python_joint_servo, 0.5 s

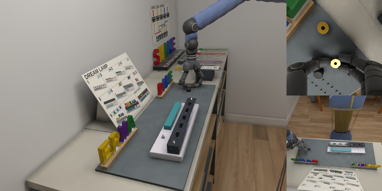R joints 105 65 -125 115 -68 -3 -84, 620 -463 873, 0 0 -100, -75 -66 0, 19, tips 0 -21 159, 15 21 160, -15 21 160. Torso joints 749. Base. Camera 372 836 1392, 37 -84 -39, -92 -37 -9
arm.servo_j([1.827, 1.132, -2.186, 2.000, -1.180, -0.060, -1.467])
arm.gripper.move(0.019)
arm.move_thumb(0.000, -0.021, 0.159)
arm.move_index(0.015, 0.021, 0.160)
arm.move_middle(-0.015, 0.021, 0.160)
torso.move(0.749)
base.move(0.000, 0.000, 0.000)

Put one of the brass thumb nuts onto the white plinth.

arm.gripper.move(0.000)
arm.move_thumb(0.000, -0.007, 0.149)
arm.move_index(0.015, 0.007, 0.153)
arm.move_middle(-0.015, 0.006, 0.153)
